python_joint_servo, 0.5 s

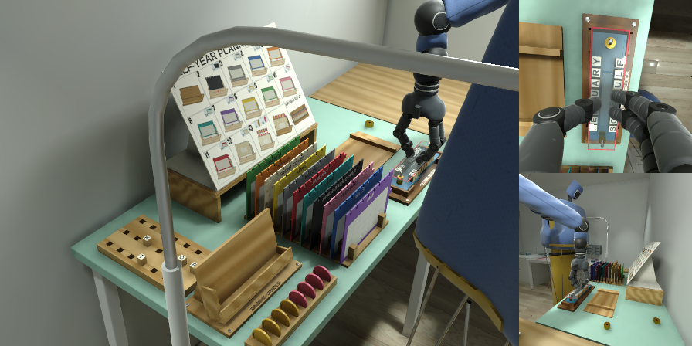R joints 96 52 -122 122 -66 -9 -45, 575 -308 73, -3 0 -100, -93 -37 3, 10, tips 0 -17 176, 15 16 177, -15 16 178. Torso joints 814. Base. Camera -278 716 856, 71 -44 -56, -53 -85 0
arm.servo_j([1.674, 0.913, -2.125, 2.130, -1.150, -0.164, -0.789])
arm.gripper.move(0.010)
arm.move_thumb(0.000, -0.017, 0.176)
arm.move_index(0.015, 0.016, 0.177)
arm.move_middle(-0.015, 0.016, 0.178)
torso.move(0.814)
base.move(0.000, 0.000, 0.000)

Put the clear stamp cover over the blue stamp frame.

arm.servo_j([1.673, 0.913, -2.125, 2.129, -1.148, -0.165, -0.790])
arm.gripper.move(0.019)
arm.move_thumb(0.000, -0.021, 0.176)
arm.move_index(0.015, 0.019, 0.177)
arm.move_middle(-0.015, 0.019, 0.178)
